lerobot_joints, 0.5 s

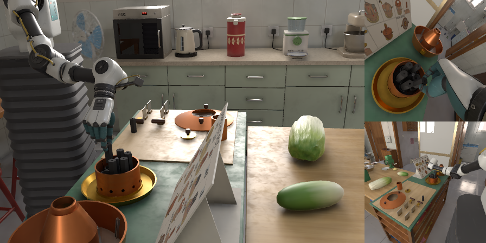R joints 29 41 50 -2 -79 80, 401 -698 132, 0 0 -100, -17 -98 0, 6, tips 15 32 124, 16 62 126, 7 45 63, -10 42 56, -22 42 51. Torso joints 444. Base. Camera 638 -1665 567, -1 93 -36, 100 0 -4
{"j1.pos": 29.0, "j2.pos": 41.1, "j3.pos": 50.2, "j4.pos": -1.6, "j5.pos": -78.7, "j6.pos": 79.8, "grip.pos": 7, "thumb_x.pos": 15.5, "thumb_y.pos": 32.1, "thumb_z.pos": 124.0, "index_x.pos": 15.8, "index_y.pos": 62.1, "index_z.pos": 125.5, "middle_x.pos": 6.6, "middle_y.pos": 44.7, "middle_z.pos": 63.0, "ring_x.pos": -10.4, "ring_y.pos": 42.3, "ring_z.pos": 56.2, "little_x.pos": -22.0, "little_y.pos": 41.7, "little_z.pos": 51.2, "t1.pos": 443.9, "forward.pos": 0.0, "left.pos": 0.0, "turn_left.pos": 0.0}

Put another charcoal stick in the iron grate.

{"j1.pos": 27.0, "j2.pos": 39.9, "j3.pos": 49.7, "j4.pos": -3.5, "j5.pos": -75.2, "j6.pos": 82.4, "grip.pos": 0, "thumb_x.pos": 19.3, "thumb_y.pos": 62.7, "thumb_z.pos": 110.7, "index_x.pos": 21.4, "index_y.pos": 30.3, "index_z.pos": 110.8, "middle_x.pos": 6.6, "middle_y.pos": 44.7, "middle_z.pos": 62.9, "ring_x.pos": -10.6, "ring_y.pos": 42.4, "ring_z.pos": 55.9, "little_x.pos": -21.6, "little_y.pos": 41.7, "little_z.pos": 51.3, "t1.pos": 443.9, "forward.pos": 0.0, "left.pos": 0.0, "turn_left.pos": 0.0}
